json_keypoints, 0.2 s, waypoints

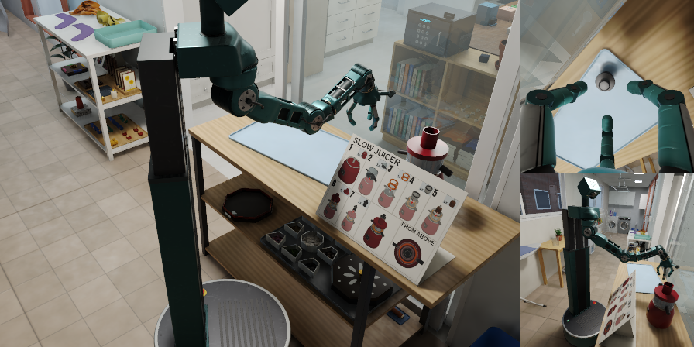R 601 361 163, 8 5 -100, -66 -75 -9, 67, tips 0 -42 152, 36 21 153, -36 21 152. Base. Camera -2 -1242 1060, 10 82 -56, 99 -12 0
{"arm": {"points": [592.1, 355.1, 282.4, 629.7, 393.6, 166.7, 572.7, 329.0, 159.1], "thumb": [0.0, -41.7, 152.2], "index": [36.3, 20.9, 152.6], "middle": [-35.7, 20.6, 152.2]}, "base": [0.0, 0.0, 0.000]}

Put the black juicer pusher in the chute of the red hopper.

{"arm": {"points": [593.1, 373.2, 245.5, 621.8, 406.6, 125.8, 565.0, 341.4, 125.2], "thumb": [0.0, -41.2, 152.3], "index": [36.6, 20.8, 152.6], "middle": [-35.8, 20.9, 152.2]}}
